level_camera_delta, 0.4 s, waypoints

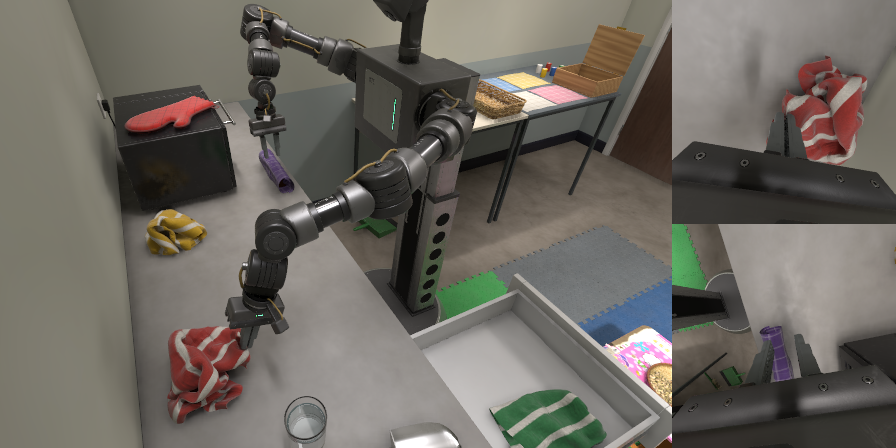R -216 657 1200, 8 98 -16, -90 0 -43, 30. L -196 755 522, -29 95 -14, -85 -33 -40, 3. Camera 1739, 0 63 78, 100 0 0

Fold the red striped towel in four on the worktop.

R500500500 L510423533504501499497
